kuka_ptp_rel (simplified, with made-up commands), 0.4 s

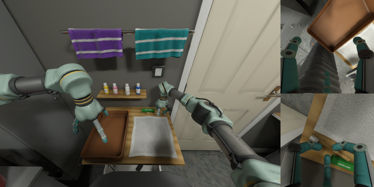R joints 77 15 -79 48 -138 105 91, 647 -163 30, 0 0 -100, 4 100 0, 30, tips 0 -23 133, 20 12 133, -19 11 132. L joints 106 48 -88 129 -112 115 27, 373 199 231, 0 -1 -100, 96 -27 0, 142, tips 0 82 147, 71 -41 147, -71 -41 147. Torso joints 395. Base. Head 0 35. Camera 115 1 597, 82 0 -58, 0 -100 0

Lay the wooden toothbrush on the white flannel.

R: PTP_REL {A1 -1.70, A2 -0.92, A3 4.32, A4 -0.52, A5 -5.15, A6 2.57, A7 12.35}
L: PTP_REL {A1 0.08, A2 -0.02, A3 0.03, A4 -0.04, A5 0.07, A6 0.07, A7 -0.04}
